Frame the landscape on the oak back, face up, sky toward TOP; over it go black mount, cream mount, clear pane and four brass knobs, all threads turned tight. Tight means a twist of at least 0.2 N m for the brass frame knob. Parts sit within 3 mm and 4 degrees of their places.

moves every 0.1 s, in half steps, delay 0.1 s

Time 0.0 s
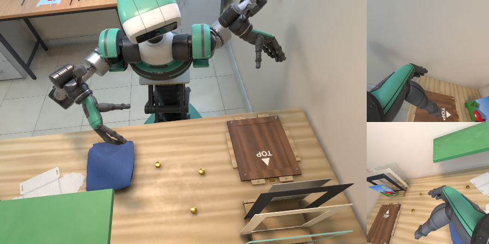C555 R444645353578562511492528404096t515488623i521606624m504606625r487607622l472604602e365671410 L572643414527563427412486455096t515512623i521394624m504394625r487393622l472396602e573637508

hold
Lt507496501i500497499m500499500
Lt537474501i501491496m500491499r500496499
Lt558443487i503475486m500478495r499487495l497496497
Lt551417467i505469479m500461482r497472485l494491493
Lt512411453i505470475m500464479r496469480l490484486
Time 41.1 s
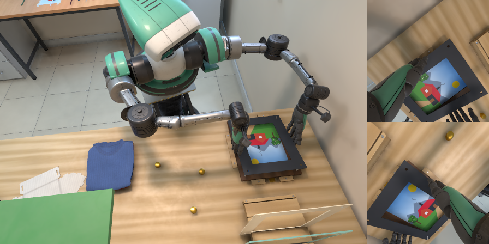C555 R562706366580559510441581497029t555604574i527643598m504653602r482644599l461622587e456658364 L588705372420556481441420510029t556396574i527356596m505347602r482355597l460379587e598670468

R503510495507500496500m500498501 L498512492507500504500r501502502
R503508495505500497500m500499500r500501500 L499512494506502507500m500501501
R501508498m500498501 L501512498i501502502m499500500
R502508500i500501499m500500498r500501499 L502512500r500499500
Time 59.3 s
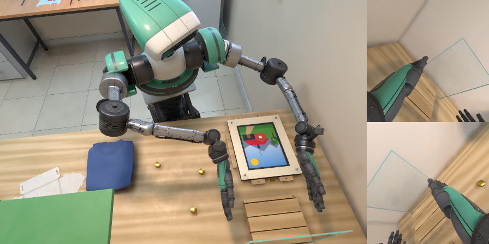C555 R543687307586528458450539423030t555604574i527643597m504653602r482645597l460623586e435646358 L581690312422516440438478575026t556396574i526359600m504350607r483355598l460377585e592685442

R486490452472502495500 L490498449470500497500
R491492465479502497500 L493498463479498499500
R496496483489500498500 L496496483
L497498497
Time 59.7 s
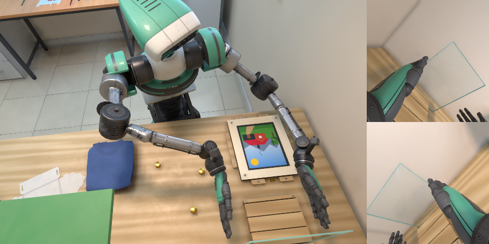C555 R540684295587515452450521416030t555604574i527643597m504653602r482645597l460623586e435649358 L579688299422502437437498578026t556396574i527359601m504350606r483355598l460377585e582697430

Li500501500
L500500500500500500500i500497496
R500500500 Li500497496
hold
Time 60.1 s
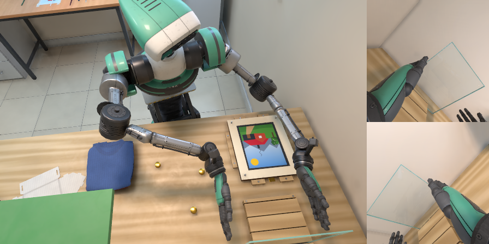C555 R540684294587514452450520415030t555604574i527643597m504653602r482645597l460623586e435649357 L578688298422501437437499578025t556396574i526361602m504350606r483355598l460377585e581697430

hold
hold
L499498502
R500498502 L499498502
hold
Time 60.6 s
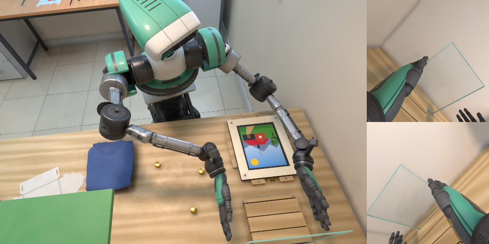C555 R540684294587514452450520416030t555604574i527643597m504653602r482645597l460623586e435649357 L578688298422501437437499578026t556396574i526360601m504350606r483355598l460377585e581697430

hold
R498498500
hold
R501498496 L499498496
R505498486 L499496486
R508498473498500499500 L497494472498500500500
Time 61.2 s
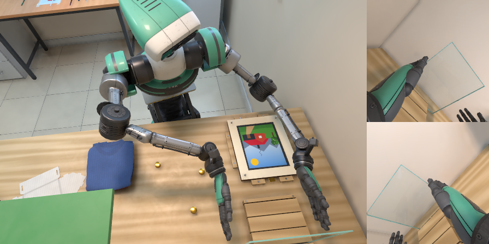C555 R540684294587514452450520416030t555604574i527643597m504653602r482645597l460623586e435649357 L578688298422501437437499578026t556396574i526360601m504350606r483355598l460377585e581697429

R511498460498502499500 L496492460
R514498457 L493492454498500499500
R516498463 L490492461
R514498474 L487496472
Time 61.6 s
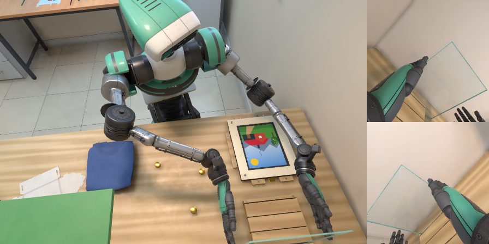C555 R542684287587513452450519416030t555604574i527643597m504653602r482645597l460623586e439652358 L577686291422500437437500578026t556396574i526360601m504350606r483355598l460377585e576695421

R516498488 L486498485
R516498498 L484498494
R517498502 L483500498i501497496
R515498502 L484500500i501497496m500497495
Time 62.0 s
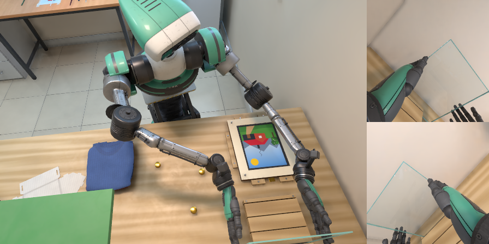C555 R546684283586513452450519416030t555604574i527643597m504653602r482645597l460623586e443654359 L575686287422500437437500578026t556396574i526359600m504350606r483355598l460377585e573694417

R513498503i500499501 L483500498i501498496m500497496
R511500503 Li500502501m500498496
R509500504 L487500499i500499498
Rm500499502r500497504 Li500499498m500499497
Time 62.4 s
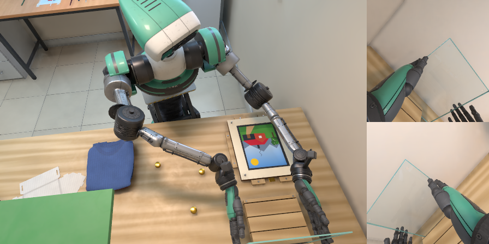C555 R547684283586513450448519416031t555604574i527646594m504654601r482647594l460623586e445654359 L573686286423500436436500577029t556396574i527356597m504347603r483355598l460377585e573695417

Ri500497504 Li501499497m500499497
Ri500496504r500496505 Li501500498m500499497
Rm500499502r501495506 Li500503501m500500497
Ri500496504 Li501500497m500503501
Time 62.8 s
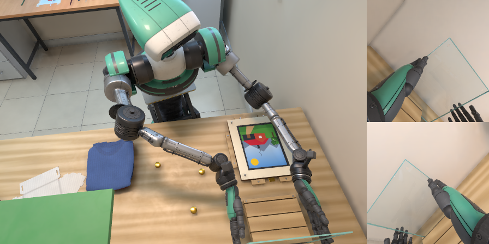C555 R547684283585514450448519417031t555604574i527645595m504655601r482647595l460623586e446654360 L573686286423500436436500577030t556396574i527355596m504346601r483355598l460377585e573695418

R503498503i500496504m500499500r501495506 L496498499m500501498
R499498502i500497503m500497503 L500498502i500502499m500499499
Ri500498503r500496505 L500498502i500501500m500499500r499502502
R500498502i500500501r500497503 Li500500501m500500502r499503503
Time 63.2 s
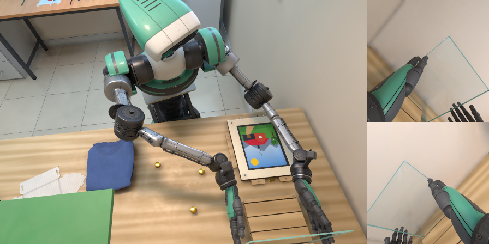C555 R547684283586514450448519416029t555604574i527641598m504653603r483644599l460623586e445654359 L573686286423500436436500577030t556396574i527355592m504347600r483353595l460377585e573695417

Ri500502498m501500499r500497503 Li500500502r499503504
Rm501501498r500499501 Li500501503r500504504
Ri500502498r500498501 L496496501r500504504e504494499
R503488503m500501497r500499501e500488502 L496486499i500502503m500502502e506488501
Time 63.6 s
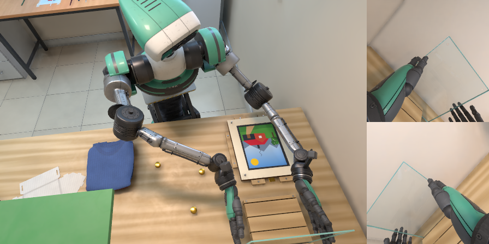C555 R546684283586514450449519416028t555604574i527642598m504651605r482642600l460623586e445654359 L574686286423501436436500577031t556396574i527355593m504346601r482353596l460377585e573695417

R503474503m500501497r500499500 L494474501r500503504
R503458503m501502496 L495458503i500502503r501502503
R502448510502498500500m501502495r501501499 L496446507502502501500m500501501r501503504
R505450530510498500500m501503494r501499501 L498446527511502502500i500502503m500500501r502503504
